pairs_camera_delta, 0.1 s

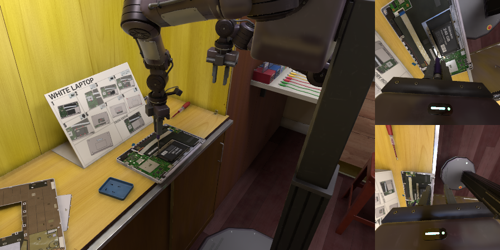R 126 -174 1133, -5 84 54, 92 25 -29, 32. L -114 19 1121, -5 84 53, 47 49 -73, 15. Base. Camera 1501, 5 -84 -54

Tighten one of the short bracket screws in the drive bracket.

R: position x=+0 y=+0 z=-1 rotation rx=+0.1 ry=+0.0 rz=+0.0 | L: position x=+1 y=+1 z=-1 rotation rx=+1.2 ry=-20.5 rz=-12.5 grip=-15 | base forward=+0 left=+0 turn_left=+0.0
